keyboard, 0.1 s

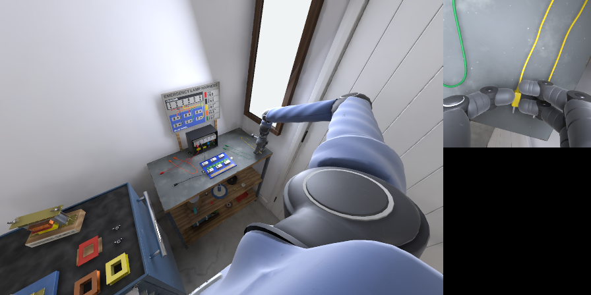R 301 835 887, 0 99 13, 61 -11 79, 4, tips 0 -15 159, 15 11 160, -15 13 159. Base. Head -41 41. Camera 1641, 0 67 75, 100 0 0

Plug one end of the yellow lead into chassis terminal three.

> r2 x4
